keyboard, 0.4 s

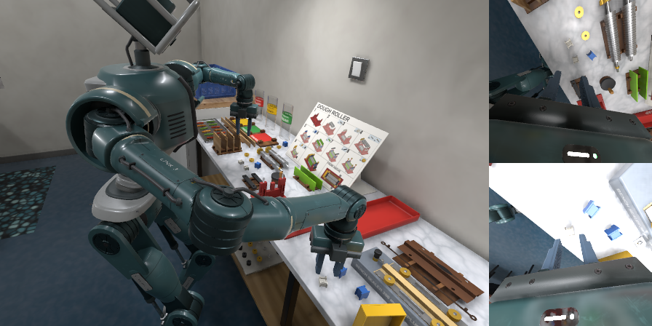R 232 539 451, 0 100 1, 99 0 -14, 33. L 14 420 1054, 1 100 0, 98 -1 -21, 36. Base. Camera 597, 2 48 88, 100 -4 0

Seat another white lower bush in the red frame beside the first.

R> f16
